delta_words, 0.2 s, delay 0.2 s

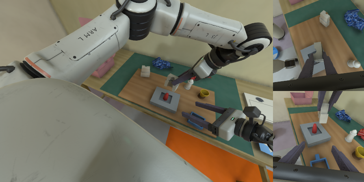R 280 421 213, -44 58 69, 84 0 54, 97. L 206 335 331, -34 89 31, 68 0 73, 30. Base. Camera 511, 0 79 62, 100 0 0

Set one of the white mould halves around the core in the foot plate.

L left 3 down 45 near 11 tipaway 1 ccw 15 tipleft 1 close 6 B500500500
